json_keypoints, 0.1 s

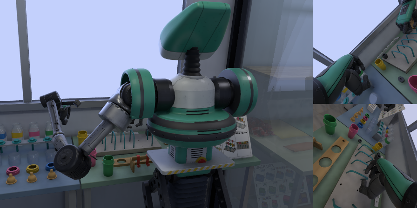R 473 81 111, 0 -16 -99, 12 98 -16, 8, tips 17 30 106, 18 64 108, 6 43 74, -10 40 66, -21 39 60. L 415 422 195, 29 -10 -95, -90 31 -31, 6, tips 18 -32 106, 18 -63 108, 7 -43 74, -10 -40 66, -21 -39 60. Base. Camera -945 484 724, 89 -33 -31, -32 -94 6
{"right": {"points": [472.4, 100.7, 229.4, 471.3, 67.3, 113.3, 474.7, 95.2, 108.7], "thumb": [17.3, 30.2, 106.3], "index": [18.0, 64.2, 107.8], "middle": [6.0, 43.2, 74.3], "ring": [-9.7, 40.3, 65.8], "little": [-21.4, 39.1, 59.8]}, "left": {"points": [380.8, 434.0, 309.2, 403.4, 425.7, 190.9, 427.2, 417.5, 198.9], "thumb": [17.6, -31.7, 106.1], "index": [17.9, -62.7, 107.6], "middle": [6.6, -43.5, 74.3], "ring": [-10.0, -40.4, 66.0], "little": [-21.3, -39.1, 60.0]}, "base": [0.0, 0.0, 0.000]}

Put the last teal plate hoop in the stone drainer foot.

{"right": {"points": [480.1, 67.3, 238.1, 472.4, 34.4, 122.0, 481.4, 62.0, 117.3], "thumb": [17.3, 29.5, 106.3], "index": [17.9, 64.7, 107.8], "middle": [5.8, 43.4, 73.8], "ring": [-9.8, 40.4, 65.0], "little": [-21.3, 39.1, 59.9]}, "left": {"points": [380.8, 433.6, 309.6, 403.5, 425.4, 191.3, 427.2, 417.1, 199.3], "thumb": [17.5, -31.3, 106.1], "index": [17.8, -61.9, 107.9], "middle": [6.6, -43.5, 74.5], "little": [-21.4, -39.4, 59.7]}}
